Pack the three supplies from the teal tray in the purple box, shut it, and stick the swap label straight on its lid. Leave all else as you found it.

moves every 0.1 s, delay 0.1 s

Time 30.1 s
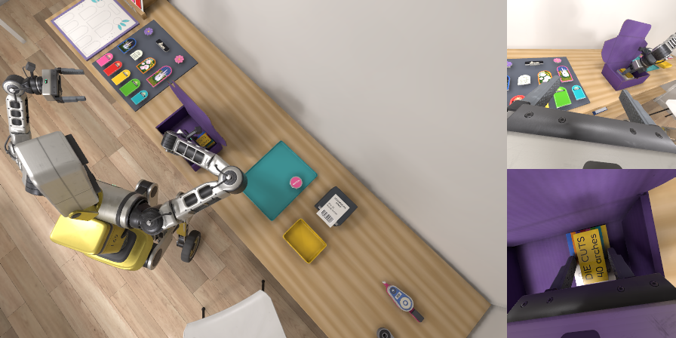C575 R438777353530591529569500428058e481716298 L329729395593531522523500403110e254762337

R490461492500499500500
R491456490500500500519
R501460482501502502500
R514469474502504504500
R526479468502506506500e517506448
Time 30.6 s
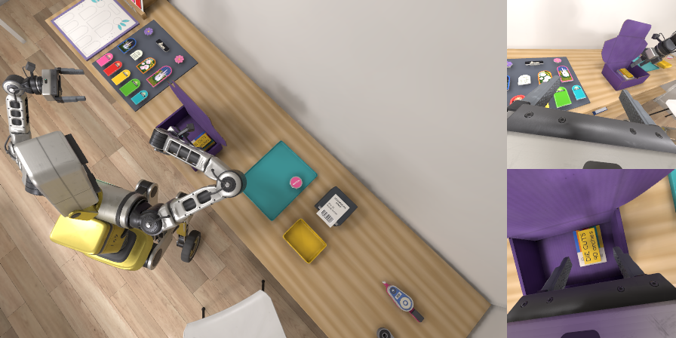C575 R436756346529591530568502427077e481708294 L329729395593531522523500403110e254762337

R533486466502507506500e516515441
R538491467502508505500e513524440
R541493469502509505500e507528443
R543495471501510504500e502529449
R544495473501510503500
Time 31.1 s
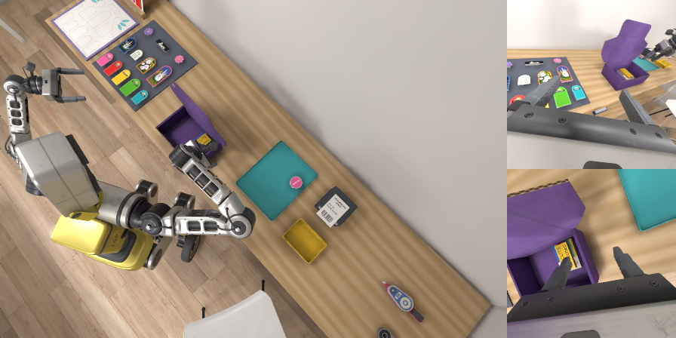C575 R456750329523592530556512418077e489717264 L329729395593531522523500403110e254762337

R546497475500511502500
R548498477499511502500
R549500479499511501500
R550502482499511500500
R551503485498511499500e494511489
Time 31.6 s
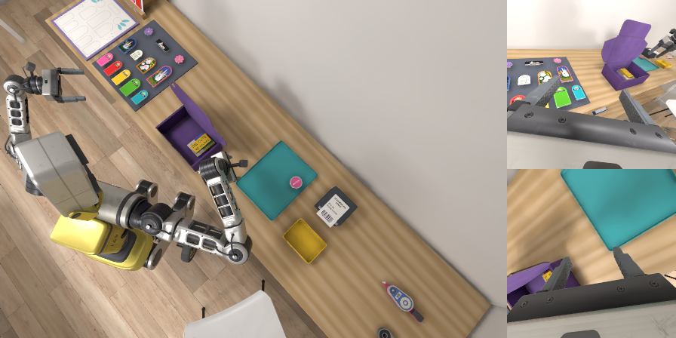C575 R481749317525593525539514409077e487730243 L329729395593531522523500403110e254762337

R551503487497511498500
R552504489497512497500
R552506491497512497500
R552507493497512496500
R552508495496512495500
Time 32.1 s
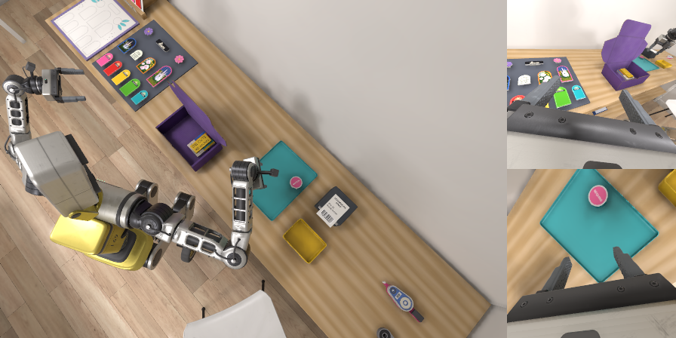C575 R509751311532594515519509402077e485733239 L329729395593531522523500403110e254762336

R551508498495511495500
R548508500496510496500
R538507501497508496500
R526505501497506496500
R513502502
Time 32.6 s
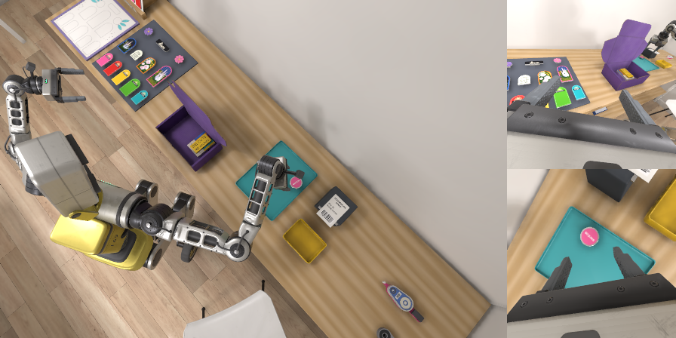C575 R533755310539592501501501400077e487730245 L329729395593531522523500403110e254762337

R504500502500501499500
hold
hold
hold
R504509501
R508520501
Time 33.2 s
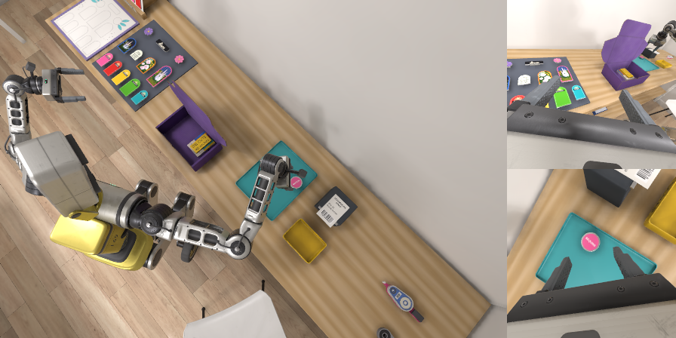C575 R535756310541591500499500400077e488729247 L329729395593531522523500403110e254762337

R511530501
R513534502
R514534501
R513531501
R510524501
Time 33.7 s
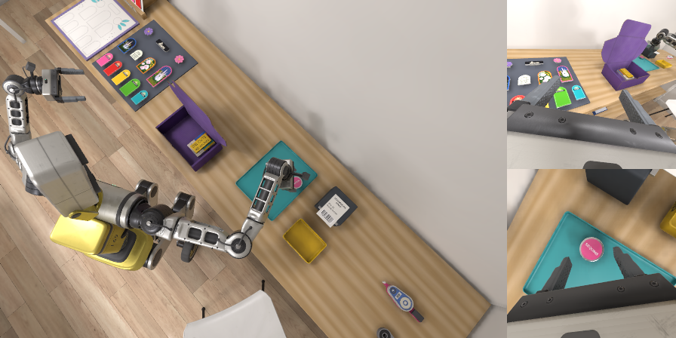C575 R541771311541591500499500400077e488730247 L329729395593531522523500403110e254762337

R507517500
R504509500
hold
hold
R499499500500500500481
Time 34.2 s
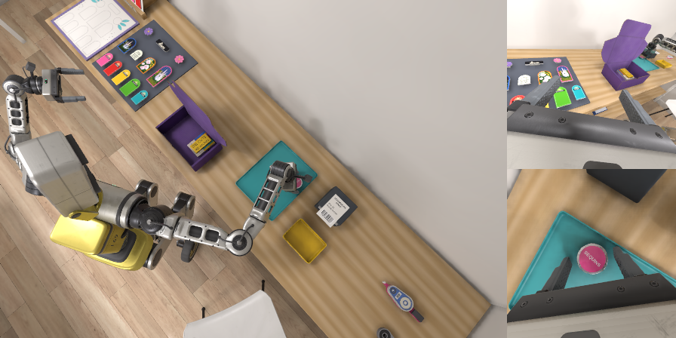C575 R545779311541591500499500400077e488730248 L329729395593531522523500403110e254762337

hold
hold
hold
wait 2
R501500500500500500496
hold
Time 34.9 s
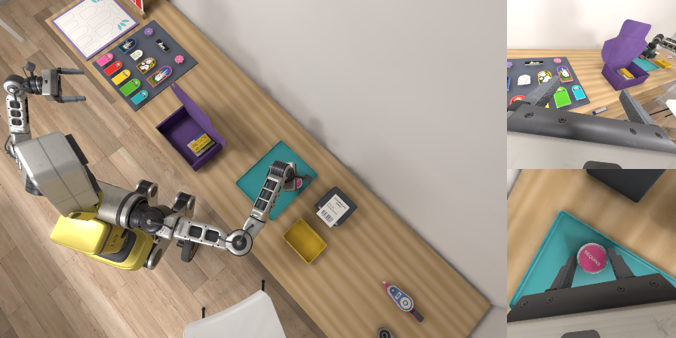C575 R545779311541591500499500400058e488730248 L329729395593531522523500403110e254762337

R500500500500500500496
hold
R500500500500500500496
hold
R498493501500500500496
R494480503
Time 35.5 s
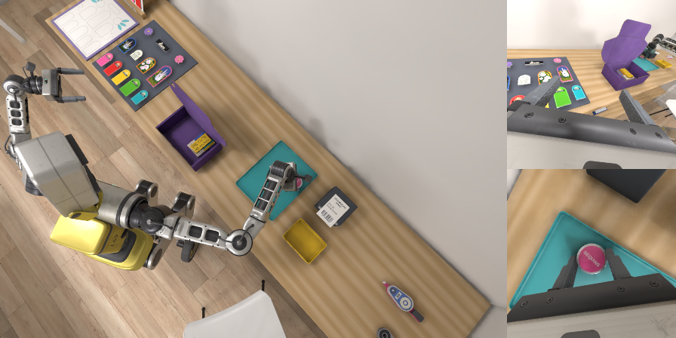C575 R545779311541591500499500400053e488730248 L329729395593531522523500403110e254762337

R487467504
R478460505500498501500
R466465505500496501500
R454477503500493502500
R448486503501491503500e496507487
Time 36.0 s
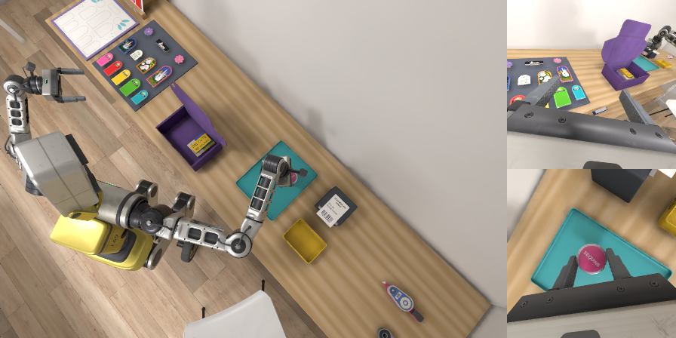C575 R535763313540592501502501400052e488729247 L329729395593531522523500403110e254762337

R446489503501490504500e497508491 Le501501502
R445490505501490504500
R444491506501490503500
R444492507500489503500
R444492510500488503500
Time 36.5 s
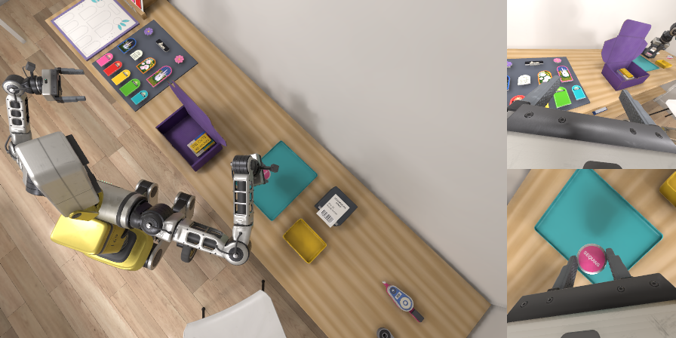C575 R506756315535593510520503402052e486732242 L329729395593531522523500403110e254762337

R444493512501488503500
R445494513501488502500
R445494516501487502500
R445495518500486502500
R446496521500485502500e504476532
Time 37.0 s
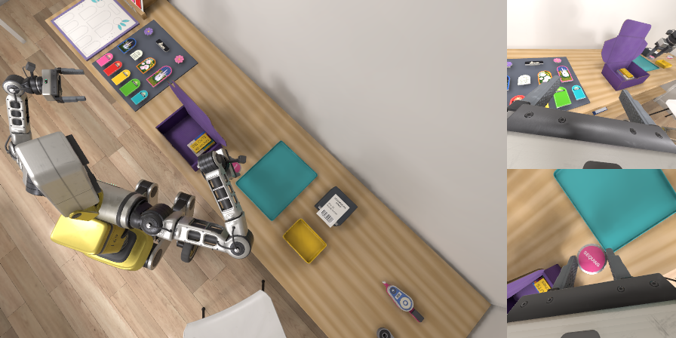C575 R477752320530594518541505409052e488727249 L329729395593531522523500403110e254762337

R447497523501485501500
R449497526501485500500
R450500529500484500500
R452501533501483500500
R454502535501483499500
